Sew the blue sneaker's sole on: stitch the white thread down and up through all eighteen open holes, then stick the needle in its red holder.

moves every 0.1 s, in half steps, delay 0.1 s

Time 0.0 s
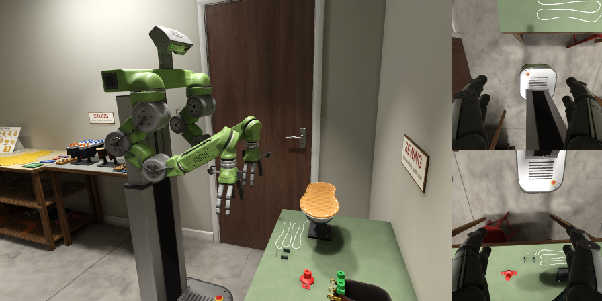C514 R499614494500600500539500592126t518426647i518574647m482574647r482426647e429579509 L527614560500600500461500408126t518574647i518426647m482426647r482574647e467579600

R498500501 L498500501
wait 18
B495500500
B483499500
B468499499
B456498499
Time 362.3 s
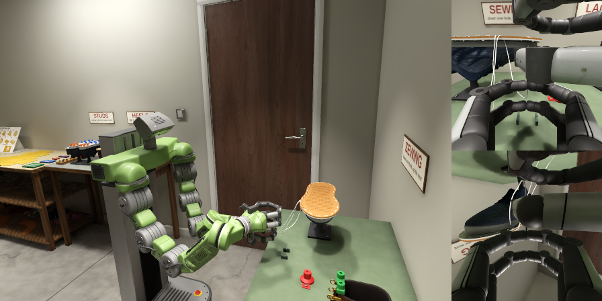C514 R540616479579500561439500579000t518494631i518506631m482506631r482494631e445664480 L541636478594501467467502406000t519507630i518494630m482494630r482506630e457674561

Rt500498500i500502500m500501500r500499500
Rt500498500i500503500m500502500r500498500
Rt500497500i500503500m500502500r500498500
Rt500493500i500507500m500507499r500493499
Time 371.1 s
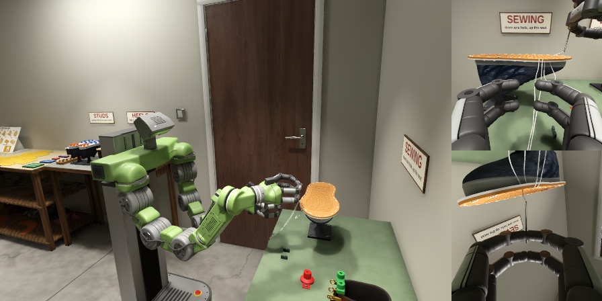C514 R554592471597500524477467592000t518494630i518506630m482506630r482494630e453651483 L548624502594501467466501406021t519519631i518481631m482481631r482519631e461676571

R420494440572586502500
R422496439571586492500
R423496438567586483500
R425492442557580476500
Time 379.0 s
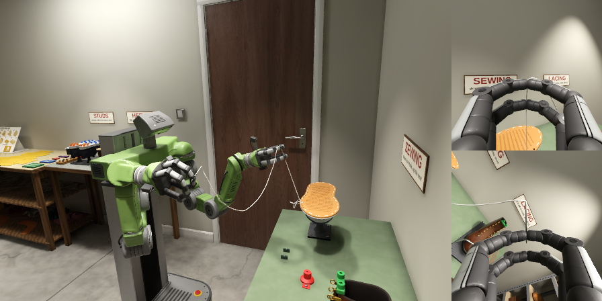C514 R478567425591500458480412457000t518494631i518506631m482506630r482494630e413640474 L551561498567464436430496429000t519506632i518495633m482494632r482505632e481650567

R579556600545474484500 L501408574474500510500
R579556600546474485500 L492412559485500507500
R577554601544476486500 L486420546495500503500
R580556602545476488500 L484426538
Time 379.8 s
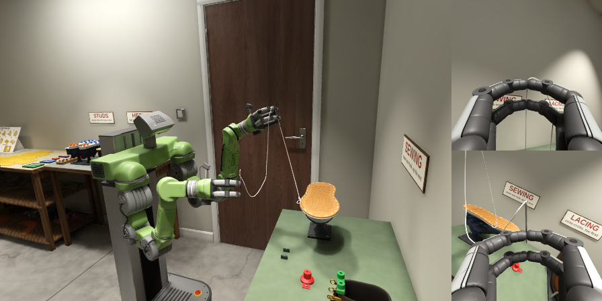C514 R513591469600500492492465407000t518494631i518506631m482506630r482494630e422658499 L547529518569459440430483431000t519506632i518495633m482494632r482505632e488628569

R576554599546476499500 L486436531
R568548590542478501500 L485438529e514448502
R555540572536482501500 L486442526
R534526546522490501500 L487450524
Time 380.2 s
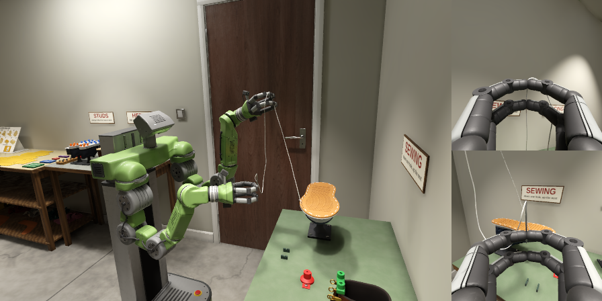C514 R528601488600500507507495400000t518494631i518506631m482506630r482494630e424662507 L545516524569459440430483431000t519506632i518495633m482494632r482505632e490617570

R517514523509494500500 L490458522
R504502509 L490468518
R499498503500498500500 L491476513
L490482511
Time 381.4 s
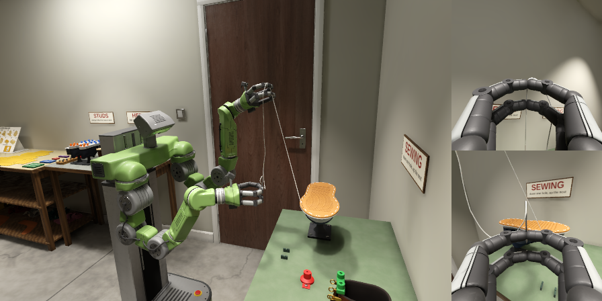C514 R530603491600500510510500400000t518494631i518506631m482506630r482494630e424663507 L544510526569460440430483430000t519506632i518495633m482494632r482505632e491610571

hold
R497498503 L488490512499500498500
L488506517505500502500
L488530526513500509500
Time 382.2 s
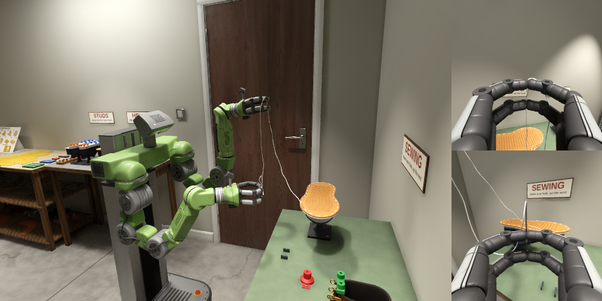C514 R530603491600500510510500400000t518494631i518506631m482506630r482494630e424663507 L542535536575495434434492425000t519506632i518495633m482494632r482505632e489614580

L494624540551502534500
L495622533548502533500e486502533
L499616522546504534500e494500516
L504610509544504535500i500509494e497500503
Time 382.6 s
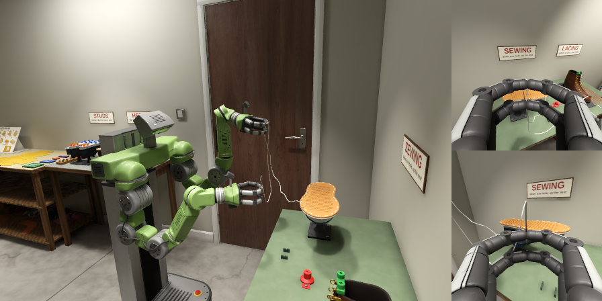C514 R530603491600500510510500400000t518494631i518506631m482506630r482494630e424663507 L541559542571530437434501425000t519506632i518495633m482494632r482505632e486616587

Re500498500 L505608502542504534500t499499497i500503496m500503496r500497496e487496500
L505604497538504531500t499508499i500493498m500493498r500507498
R506502504 L504588498532504527500t500513499i500486499m500487499r500514499
R520508511 L503570501526504523500t500512500i500485500m500487500r500514500
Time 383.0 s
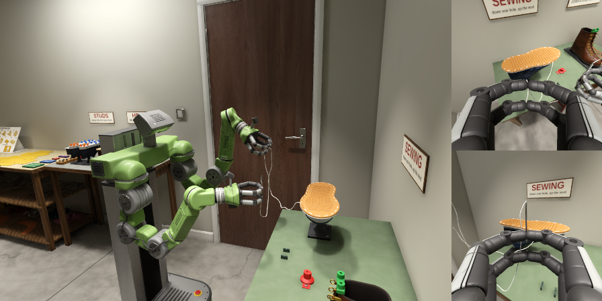C514 R531604492600500510510500400000t518494631i518506631m482506630r482494630e424663507 L542584542558563449430506429013t518516631i518486631m482486630r482514630e482616587

R547518520 L501548506516506517500i500490500
R569526530 L501530511505508506500t500496500i500502500m500502500r500498500
R573528535 L500510520484512490500
R563524531t500503498i500495497 L500498524467514476500
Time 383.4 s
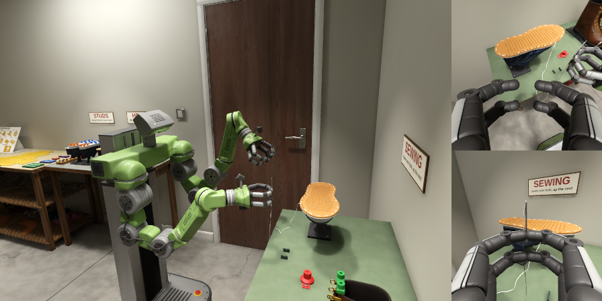C514 R546609498600500510510500400000t518494631i518506631m482506630r482494630e430663509 L543589545555561443425505434014t518515631i518485631m482484630r482515631e481620591

R538514520 L497494503456514467500
R515506509 L494498472451512465500
L492508429453508469500
L489518395459504473500
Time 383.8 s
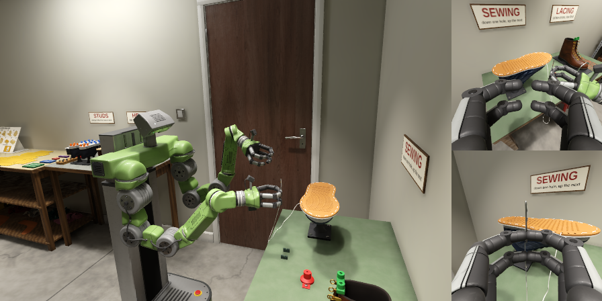C514 R549611499600500510510500400000t518494630i518506631m482506630r482494630e433663510 L542589535560524424422501438012t518514631i518486631m482485630r482514630e483644593

L491520381465502476500
R497498499 L495518383470500478500
L503512397477500484500
L509508414487500491500
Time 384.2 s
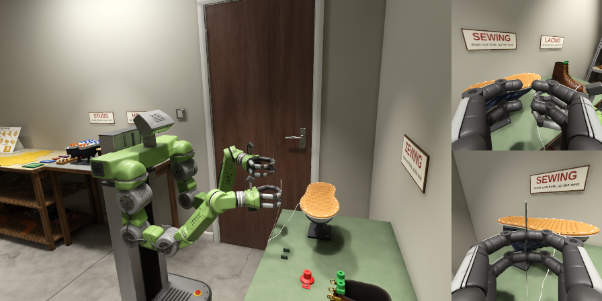C514 R549611499600500509509500400000t518494630i518506631m482506630r482494630e433663510 L542592514562503422422500438012t518514631i518486631m482486630r482514630e477660582

L511502438
L508500459
L502498481
hold
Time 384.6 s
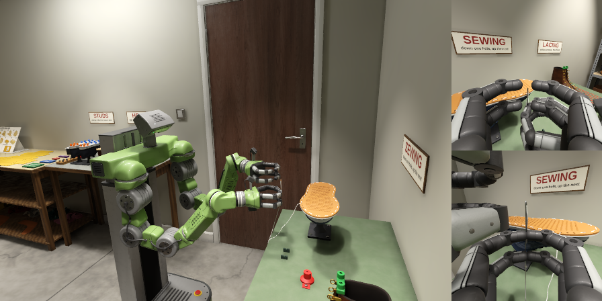C514 R549611499600500510510500400000t518494630i518506631m482506630r482494630e432663510 L544592504562500422422500438012t518514631i518486631m482486630r482514630e477659578

L498498501
hold
hold
hold
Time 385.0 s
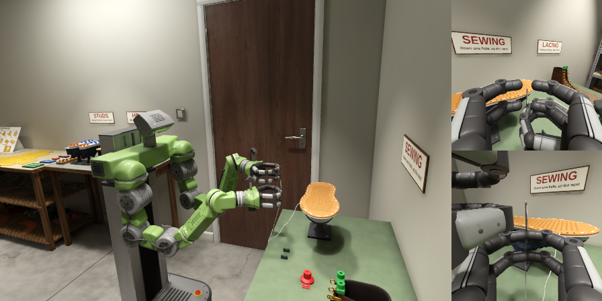C514 R549611499600500510510500400000t518494630i518506631m482506630r482494630e432663510 L544592504562500421421500438012t518514631i518486631m482486630r482514630e477659577

R500498500 L498498501
R499500498
hold
hold
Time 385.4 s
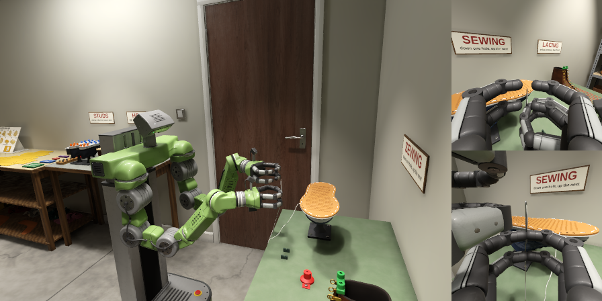C514 R549611499600500510510500400000t518494630i518506631m482506630r482494630e433663510 L544592504562500421421500438012t518514631i518486631m482486630r482514630e477659577

hold
L498498501
hold
hold
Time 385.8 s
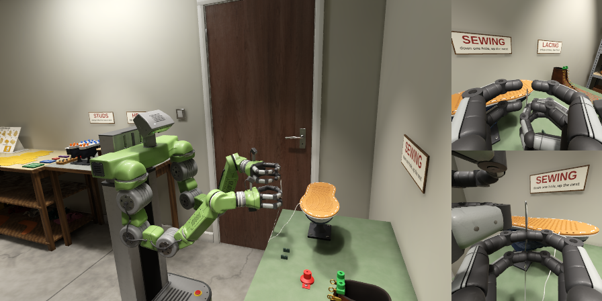C514 R549611499600500510510500400000t518494630i518506631m482506630r482494630e433663510 L544592504562500421421500438012t518514631i518486631m482486630r482514630e477659577

hold
hold
hold
hold
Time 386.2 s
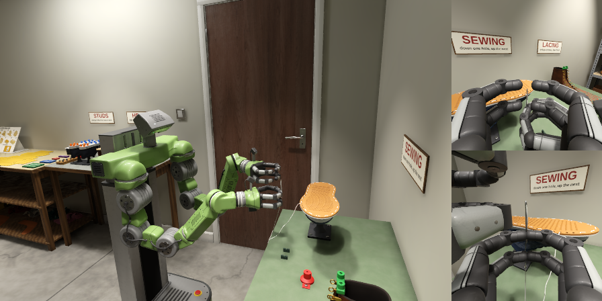C514 R549611499600500510510500400000t518494630i518506631m482506630r482494630e433663510 L544592504562500421421500438012t518514631i518486631m482486630r482514630e477659577

hold
hold
hold
hold
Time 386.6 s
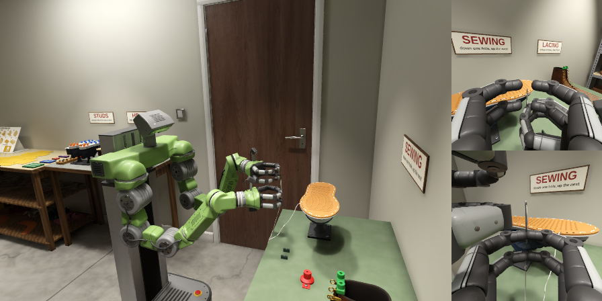C514 R549611499600500510510500400000t518494630i518506631m482506630r482494630e433663510 L544592504562500421421500438012t518514631i518486631m482486630r482514630e477659577

hold
L504498494
L509498485
L515500475502500499500
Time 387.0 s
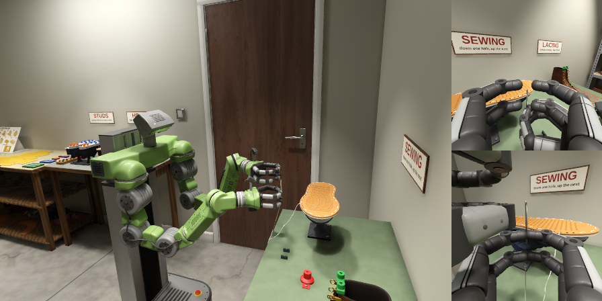C514 R549611499600500510510500400000t518494630i518506631m482506630r482494630e433663510 L546592502562500422422500438012t518514631i518486631m482486630r482514630e477659577

L520500471
L516498477
L508498488t500498500i500503500m500502500r500497500
L502498495t500496500i500505500m500505500r500495500
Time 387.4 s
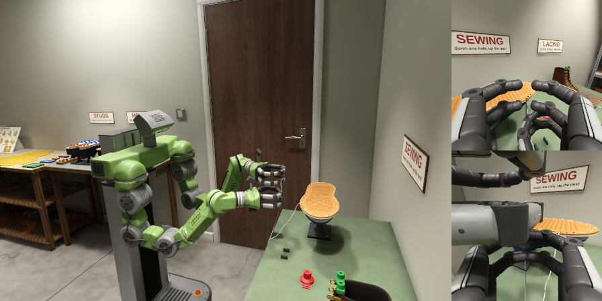C514 R549611499600500509509500400000t518494630i518506631m482506630r482494630e433663510 L549592497562501421421501438011t518514631i518486631m482486630r482514631e479656574

L500498500t500496500i500505500r500495500
Lt500496500i500505500m500505500r500495500
Lt500496500i500505500m500505500r500495500
Lt500496500i500505500m500505500r500495500
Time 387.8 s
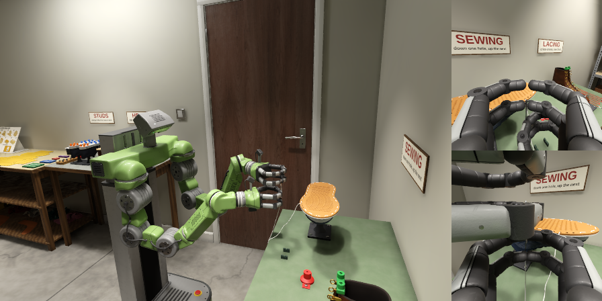C514 R549611499600500510510500400000t518494630i518506631m482506630r482494630e433663510 L549592497562501421421501438000t518508631i518493631m482492630r482508631e479656574

Lt500496500i500505500m500505500r500498500
L497498503t500495500i500506500m500499500r500500499
Lt500495499i500506499m500499499r500500499
L495498504t500494498
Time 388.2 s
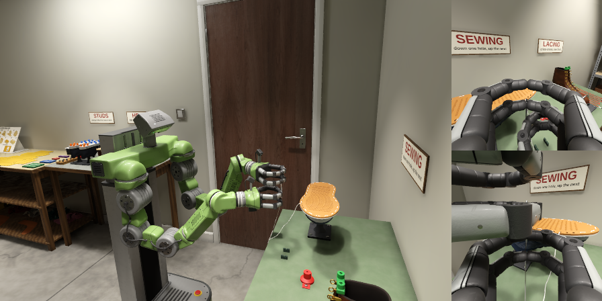C514 R549611499600500510510500400000t518494630i518506631m482506630r482494630e433663510 L549592497562501421421501438000t518506633i518494633m482492631r482507631e479656574

Rt500502498i500496497m500496498r500504498 Lt500497497i500506496m500505498r500496498
Rt500501499i500499499m500499499r500501499 Lt500495496i500509494m500508497r500493497
Rt500499500i500501500m500501500r500499500
Rt500498500i500502500m500501500r500499500 Lt500495496
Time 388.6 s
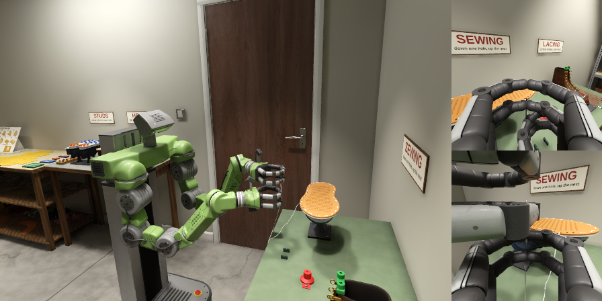C514 R549611499600500510510500400000t518494630i518507631m482507630r482493630e433663510 L549592498562501421421501438000t518506632i518495633m482494631r482507631e479657574

Rt500497500i500502500m500502500r500498500
Rt500497500i500504500m500503500r500497500
Rt500494500i500506500m500506500r500494500
hold
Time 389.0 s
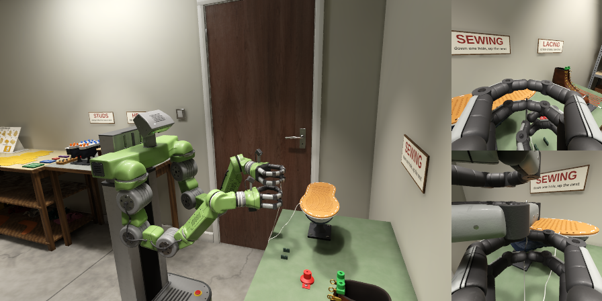C514 R549611499600500510510500400008t518488630i518512631m482511630r482489630e433663510 L549592498562501421421501438000t518506632i518495632m482494631r482507631e479657574

hold
hold
Rm500501500
R489498501
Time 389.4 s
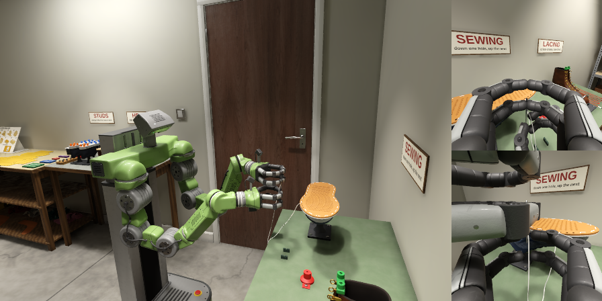C514 R549611499600500510510500400012t518486630i518514631m482514631r482486630e433663510 L549592498562501421421501438000t518506632i518495632m482494631r482507631e479657574

R479500498
R462506489 L501498502
R450514477 L503498501
R453530455 L504496500
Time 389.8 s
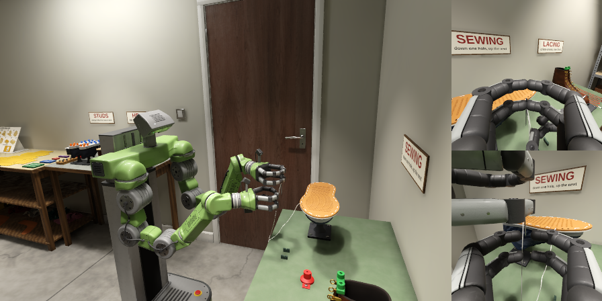C514 R541613495600500509509500400012t518486630i518514631m482514631r482486630e427666510 L550592498562501421421501438000t518506632i518495632m482494631r482507631e479656574

R470546435 L507496501
R505548425e488512488 L509496500e522510486
R540540429 L509496500
R573524438 L510494498498500501500
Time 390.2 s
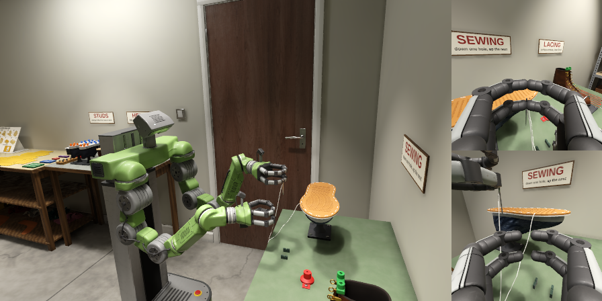C514 R545623479600500510510500400012t518486630i518514631m482514631r482486630e425667505 L552591497562501422421501438000t518506632i518495632m482494631r482507631e483657572

R590510452 L514494492
R586506476500502500500 L521498475
R572502498 L528498456
R549500515 L534498440499500498500
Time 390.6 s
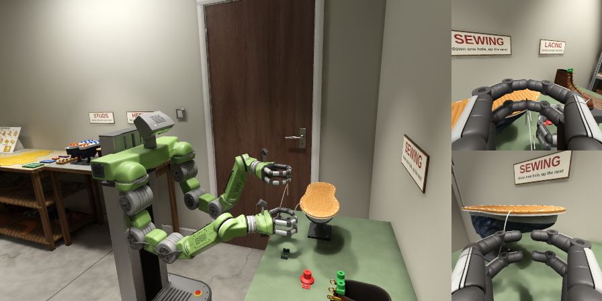C514 R562625475600500510510500400012t518486630i518514631m482514631r482486630e438662500 L557591490562501421421500438000t518506632i518495632m482494631r482507631e485654570

R528498522 L535498433
R513496518 L530500440
R504498509 L520502453
L511502471
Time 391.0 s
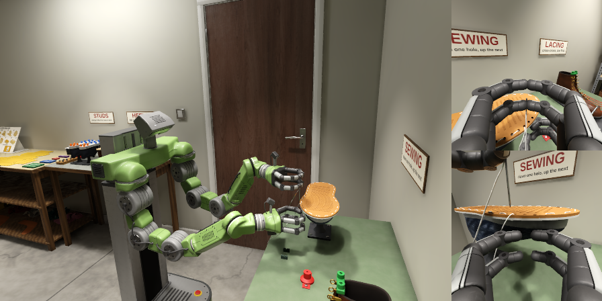C514 R565625477600500509509500400012t518486630i518514631m482514631r482486630e441661501 L563592478562500421421500438000t518506632i518495632m482494631r482507631e487648564

R500498504 L502502486
L498500496
L498498501
hold
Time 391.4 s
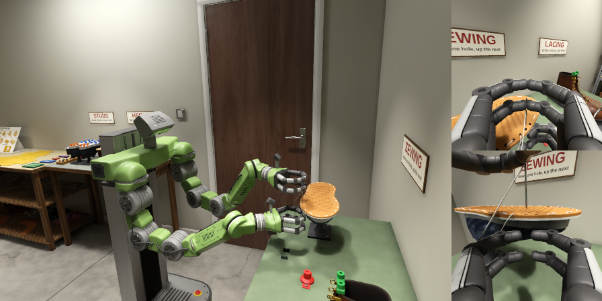C514 R565624477600500509509500400012t518486630i518514631m482514631r482486630e441661501 L564592476562500421421500438000t518506632i518495632m482494631r482507631e487648563

hold
hold
hold
hold
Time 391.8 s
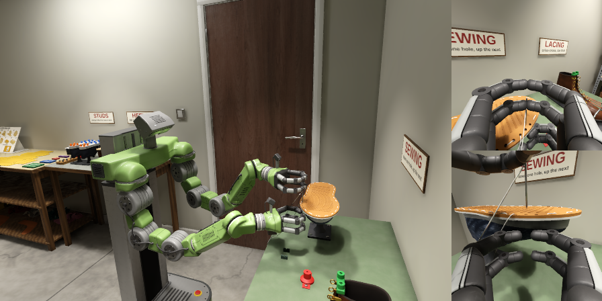C514 R565625477600500509509500400012t518486630i518514631m482514631r482486630e441661501 L564592476562500421421500438000t518506632i518495632m482494631r482507631e487648563

hold
hold
hold
hold
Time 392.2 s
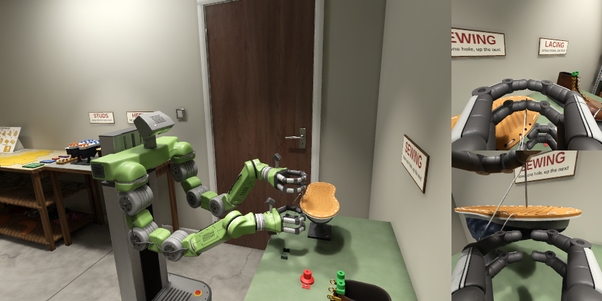C514 R565625477600500509509500400012t518486630i518514631m482514631r482486630e441661501 L564592476562500421421500438000t518506632i518495632m482494631r482507631e487648563

hold
hold
hold
hold
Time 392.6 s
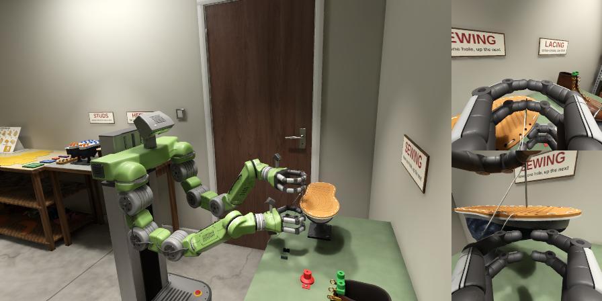C514 R565625477600500509509500400012t518486630i518514631m482514631r482486630e441661501 L564592476562500421421500438000t518506632i518495632m482494631r482507631e487648563

hold
L498500501
L499504503
L497512503
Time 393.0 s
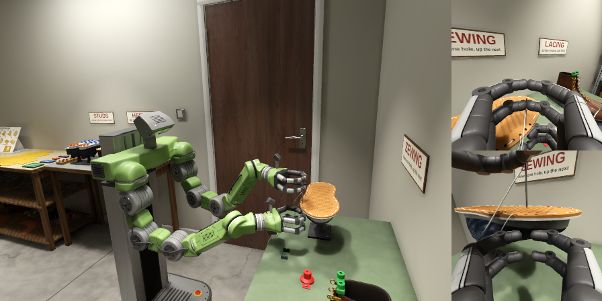C514 R565625477600500509509500400012t518486630i518514631m482514631r482486630e441661501 L564593476562500421421500438000t518506632i518495632m482494631r482507631e487648563

L497518503
L498528501
R498500501 L498534501
L499536503
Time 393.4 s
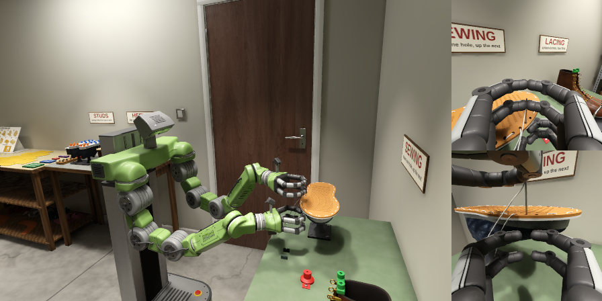C514 R565625477600500509509500400012t518486630i518514631m482514631r482486630e441661501 L564598476562500422422500438000t518506632i518495632m482494631r482507631e485652564

L499536503
L499528503
L498516501
L498506501
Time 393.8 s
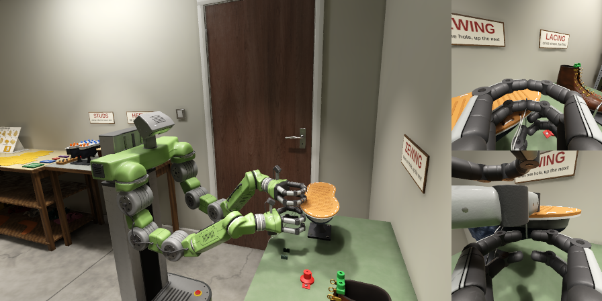C514 R565625477600500509509500400012t518486630i518514631m482514631r482486630e441661501 L564605476562500421421500438000t518506632i518495632m482494631r482507631e484656565

hold
hold
hold
hold
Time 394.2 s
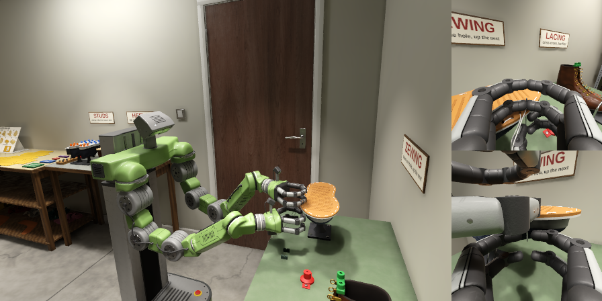C514 R565625477600500509509500400012t518486630i518514631m482514631r482486630e441661501 L564605476562500421421500438000t518506632i518495632m482494631r482507631e484656566

hold
hold
hold
hold
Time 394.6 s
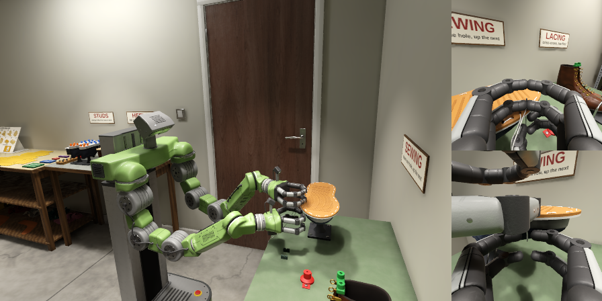C514 R565625477600500509509500400012t518486630i518514631m482514631r482486630e441661501 L564605476562500421421500438000t518506632i518495632m482494631r482507631e484656566

hold
hold
hold
hold
